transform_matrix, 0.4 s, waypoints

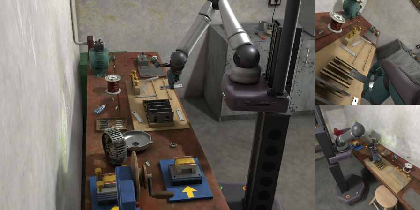R 397 -203 134, 0 -1 -100, 16 -99 1, 6, tips 17 31 108, 18 59 107, 7 46 62, -10 43 56, -22 42 51. Base. Camera 387 1650 994, 4 -89 -46, -100 -5 2
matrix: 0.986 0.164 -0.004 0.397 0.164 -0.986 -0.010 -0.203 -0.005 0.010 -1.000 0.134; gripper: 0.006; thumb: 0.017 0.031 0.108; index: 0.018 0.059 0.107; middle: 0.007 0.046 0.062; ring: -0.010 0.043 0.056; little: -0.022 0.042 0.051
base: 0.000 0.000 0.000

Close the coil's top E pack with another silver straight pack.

matrix: 0.986 0.164 -0.006 0.363 0.164 -0.986 0.015 -0.046 -0.003 -0.016 -1.000 0.133; gripper: 0.000; thumb: 0.019 0.044 0.099; index: 0.020 0.050 0.103; ring: -0.010 0.044 0.055
